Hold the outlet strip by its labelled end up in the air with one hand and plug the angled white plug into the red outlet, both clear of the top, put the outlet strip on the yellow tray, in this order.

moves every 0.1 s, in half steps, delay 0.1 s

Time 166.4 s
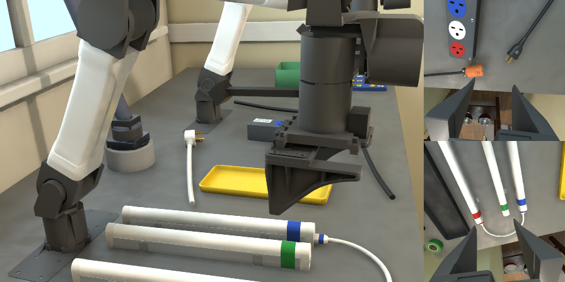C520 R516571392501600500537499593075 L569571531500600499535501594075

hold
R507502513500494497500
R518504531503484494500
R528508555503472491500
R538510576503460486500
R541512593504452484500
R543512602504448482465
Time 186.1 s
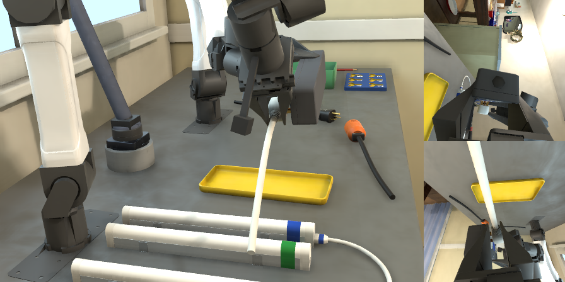C520 R521561443529577557405517526021 L546556474551508414495401488062

R487514482497500503540 L500436500473500491500
R493520482494500503540 L500434500
R502524483492502500540
R521522481489502497522
R536520477 L497436497473502491500
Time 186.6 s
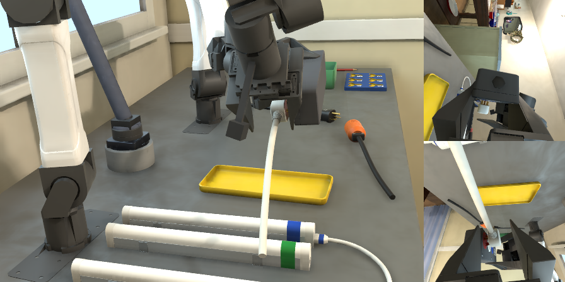C520 R519563441527578557404514526069 L546556474552508415495401488062

R548518474490502496500
R549512475
R541510481491500495500
R531508485
R521506490494500497500
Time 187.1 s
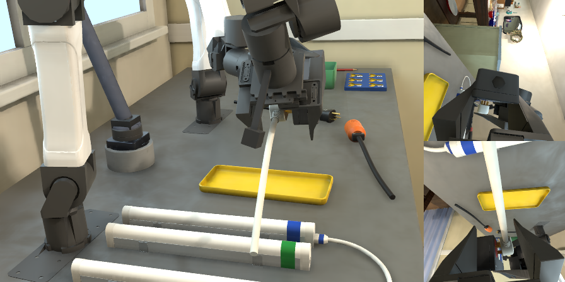C520 R525566438528580553405515527075 L546555474551508415495401488062

hold
hold
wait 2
R510500498498498496500
R514500500
R514500505500498497500
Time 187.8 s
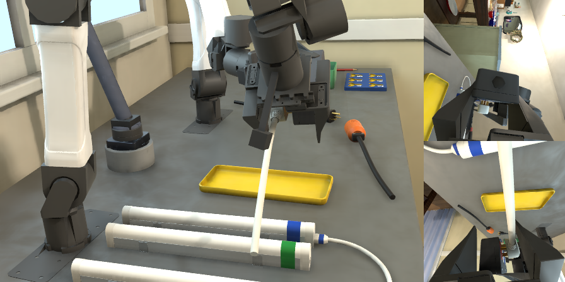C520 R527567437528581552405516527075 L546556474551508415495401488062

R514500511
R512498514
R510498515
R509496517
R507494518
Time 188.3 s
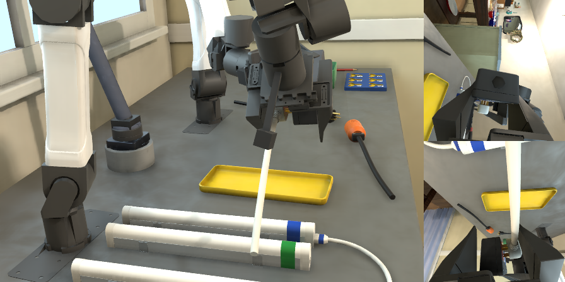C520 R528567440527581552405516525075 L546556474551508415495401488062

R509494520500504500500
R509496522
R515494531
R516494538
R518492534
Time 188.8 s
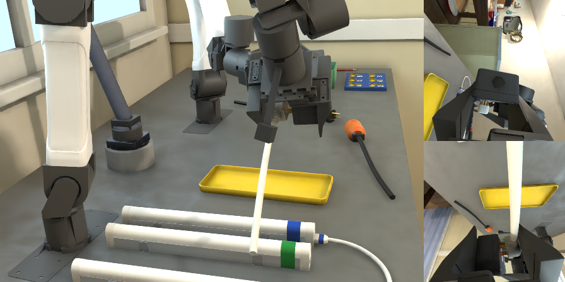C520 R528567443527581552404516525075 L546555474551508415495401488062

hold
hold
R506494520
hold
R505494518510498498489
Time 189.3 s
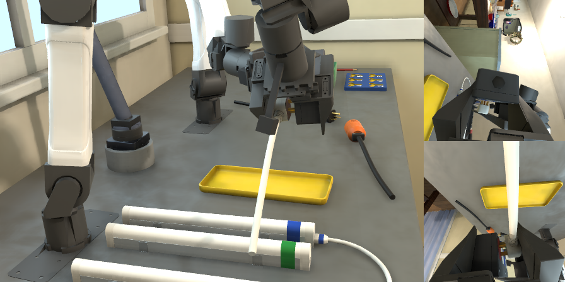C520 R530566446528583549405516526075 L547555475553508415495401488062

R503494514510498501500
R502496510510498504476
R503496508513496510500
R502496510513496515500
R500496511513496515500
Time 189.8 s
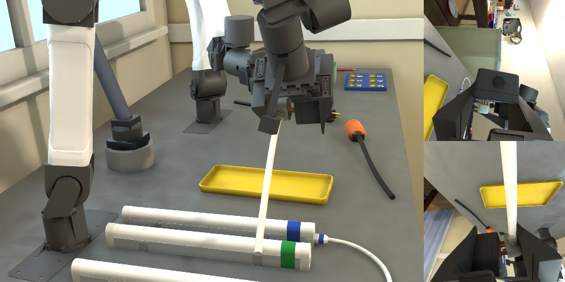C520 R530566445526583550404515526068 L547555475553508415495401488062

R496496513512496514500
hold
hold
hold
R488500513
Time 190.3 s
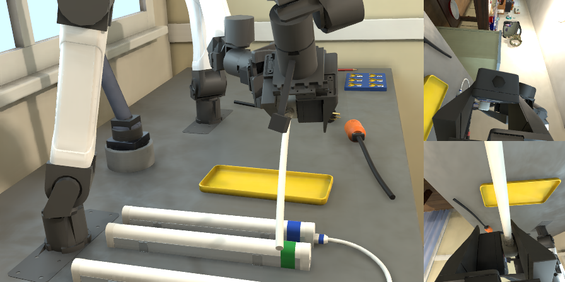C520 R532566445523583552404512524062 L547556475554508416497401489062

hold
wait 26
R483502503507504504513
R480502495504506498500
R481488482 L491436489
R494464475501504493500
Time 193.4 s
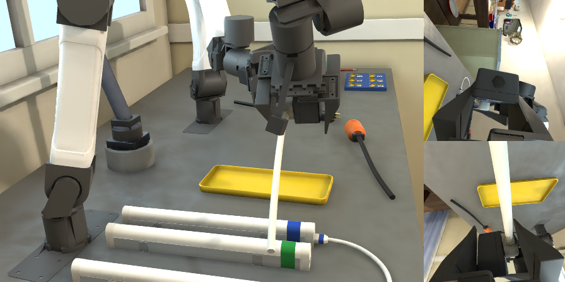C520 R530566445521582553403509524075 L546556474552508415496401489062

R501436465
R492416456
R476398452500502497500
R465394453500504497500 L497444494477502492500
R463404467497512494500 L498456490477500503500
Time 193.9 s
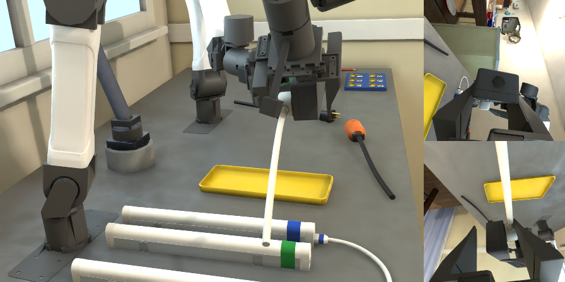C520 R530553437529580552405516529075 L546554474552505415495401491062

R461422482498520496500 L500466483476498513500
R470446494500524494500 L502480474475496529500
R482462496501526496500 L504496470474494542500
R491472497503524494500 L502508469474492550500
R501480499501520493500 L498516468474490556500
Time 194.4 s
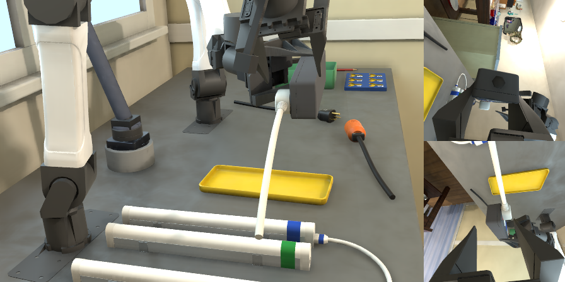C520 R525540435538579549410521537075 L546555470551509415507400493062

R506486497 L494520469474486559500
L491520469474484561500
L489520471474480561500
L488520472476478563500
R504496498500504497500 L484520473477476561500
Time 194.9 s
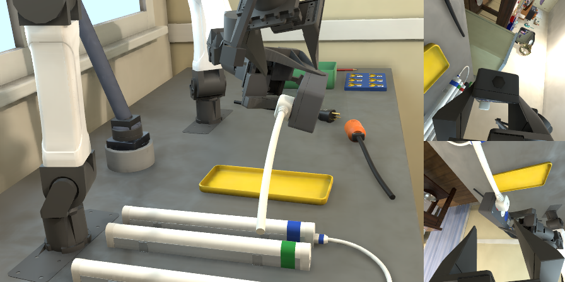C520 R525538435542578547412522543075 L543563465551523417539408499062

L481520476477474561500
L477522478477472558500
L476522479477468558500
L474520481479466557500
L473516482479462557500
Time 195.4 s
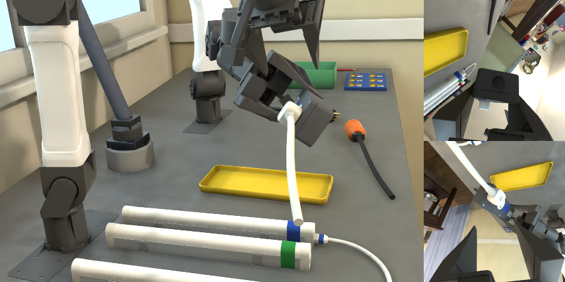C520 R525538435543577547413522543075 L539570462551536422565424507062

L471512484478460554500
L470512485480456553500
L469512486481454551500
L469510489481452548500
L469508492483450547500
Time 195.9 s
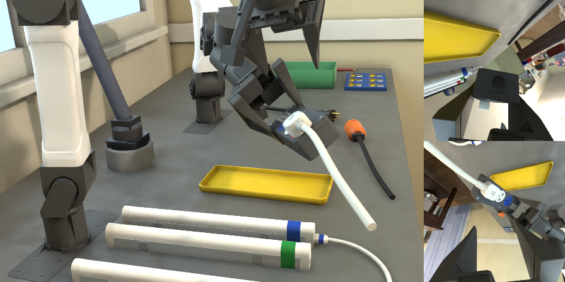C520 R525538435543577547413522544075 L532577460551552431583450524062

L467506494483446544500
L467502496481444540500
L466498498478442537500
L466496501477440533500
L469492501475438529500
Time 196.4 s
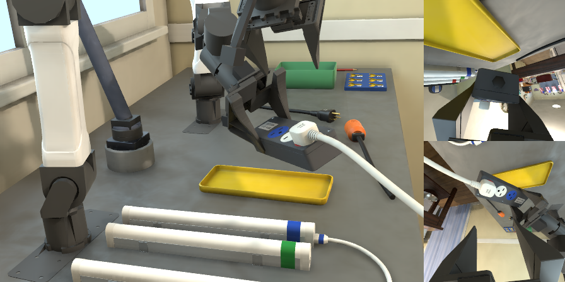C520 R525538435543577547413522544075 L524580460552563443584473547062

L472486501475434523500
L475484501474432519500
L476480505475430515500
L480478509476430510500
L483474512477428506500
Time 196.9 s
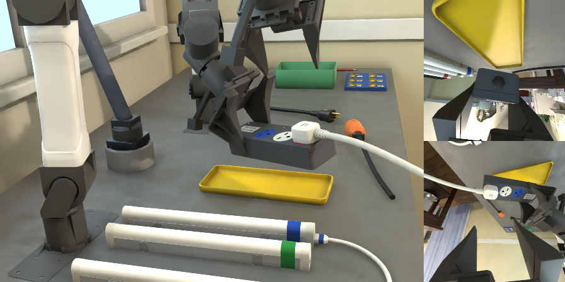C520 R525538435543577547413522544075 L515580460557568454569490572062

L486474514480428506500
L489480517485430507500
L492490520489436509500
L502516521492446509500
L512540520494456506500
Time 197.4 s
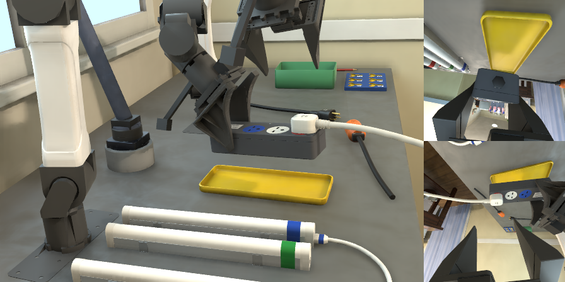C520 R525538435543577547413522544075 L509579461562572470542501591062

L517548514494470503500
L516544504494482500500
L513526493
hold
hold
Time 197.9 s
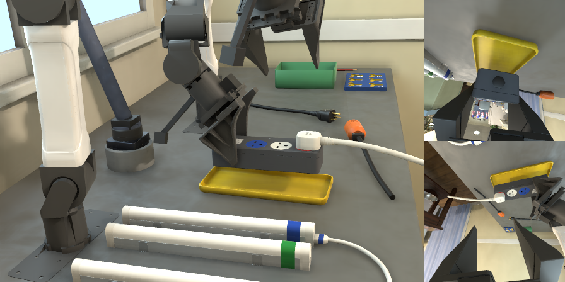C520 R525538435543577547413522544075 L509588466562577482529499596062

hold
hold
hold
hold
hold
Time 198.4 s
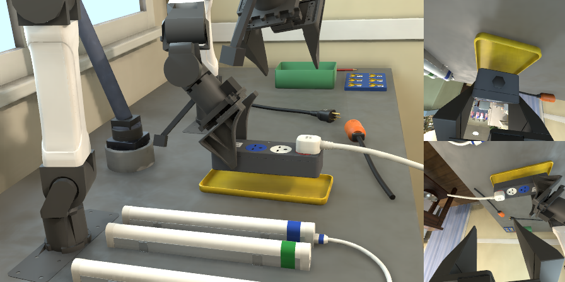C520 R525538435543577547413522544075 L509588465561576481529501596062

hold
hold
hold
hold
hold
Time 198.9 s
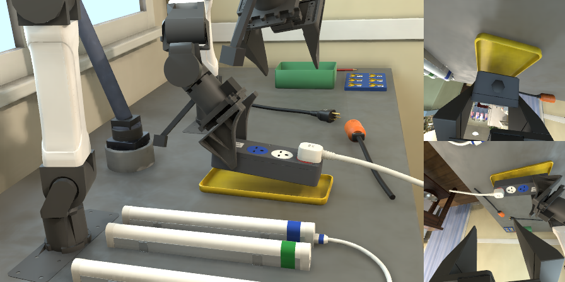C520 R525538435543577547413522544075 L509588465561577481529502596062

L510504490496500490500
L506518494497502489500
L507530496497504489500
L510532493
L512526487
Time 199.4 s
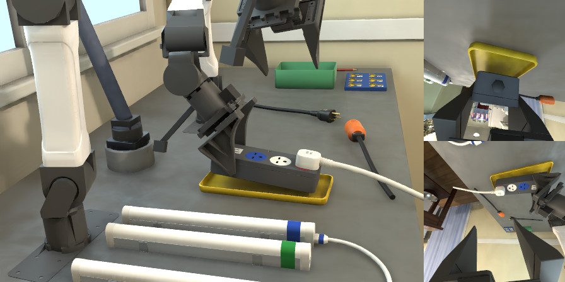C520 R525538435543577547413522544075 L508593467561577482530499595062

L512522481491500489500
L505522486496502493500
L500524489497502500500
L490522496500502506500
L484522502503504511500
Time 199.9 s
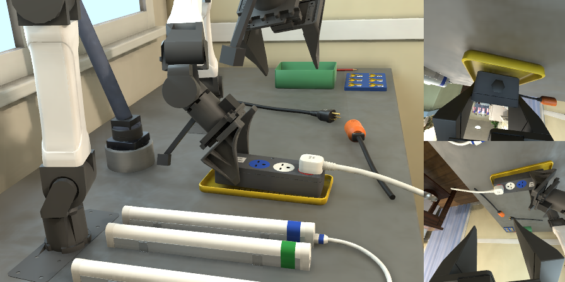C520 R525538435543577547413522544075 L510597466566573480530499595062

L482520502
hold
hold
hold
hold
L480516503505504513513
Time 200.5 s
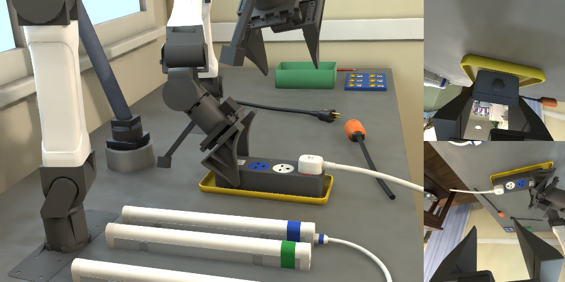C520 R525538435543577547413522544075 L510598466565573480530499595062

L477514506507504515500
L476490508
L483456506
L485418507503500506500
L483394512503498503500
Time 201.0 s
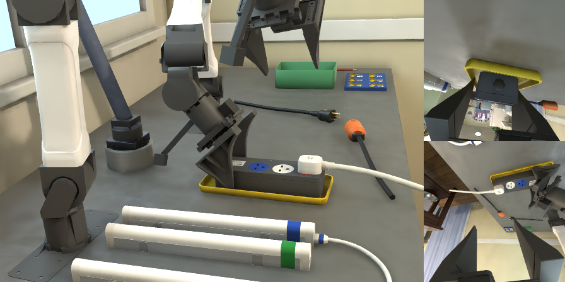C520 R525538435543577547413522544075 L507597466561577480531499595075

L478392520504496501500
L472406529506496500500
L474428539
L480448539
L489466534
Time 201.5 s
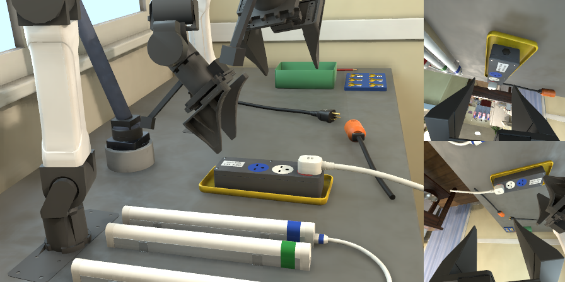C520 R525538435543577547413522544075 L502577465560577478532503595075

hold
hold
hold
hold
hold
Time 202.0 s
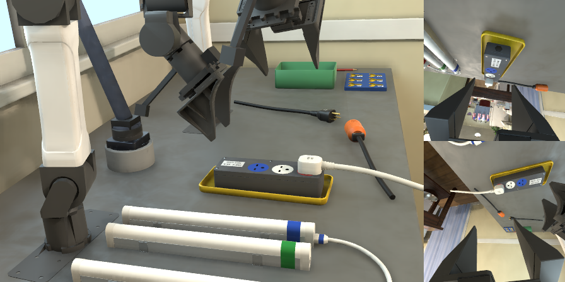C520 R525538435543577547413522544075 L501575469560578481531499595075

hold
hold
L503494500
hold
hold
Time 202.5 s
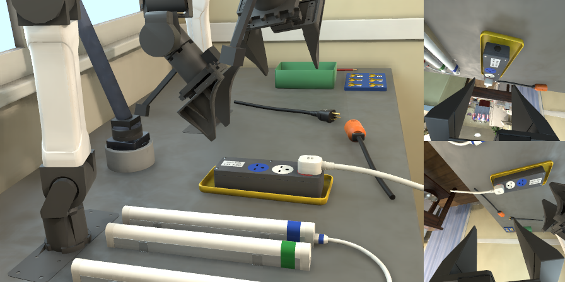C520 R525538435543577547413522544075 L501575469560578482531499595075

hold
hold
hold
hold
hold
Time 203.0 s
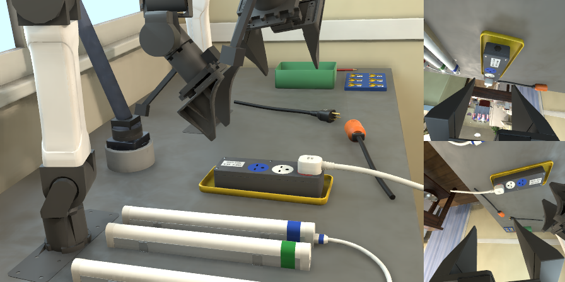C520 R525538435543577547413522544075 L501575469560578482531499595075

done
